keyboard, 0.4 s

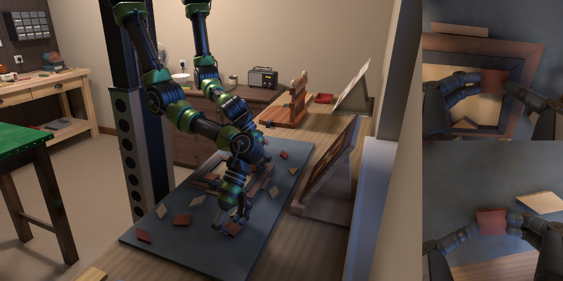R 33 565 677, 0 100 0, 66 0 75, 40, tips 0 -29 130, 12 28 131, -12 28 130. L 126 545 992, 0 100 0, 88 0 -47, 34, tips 0 26 128, 12 -25 131, -12 -25 131. Base. Camera 581, -2 39 92, 100 5 0

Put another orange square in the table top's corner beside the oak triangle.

R> x8 thumb 0 2 -2 index 0 -1 0 middle 0 -1 0 L> z7 thumb 0 5 0 index 0 -4 0 middle 0 -4 0
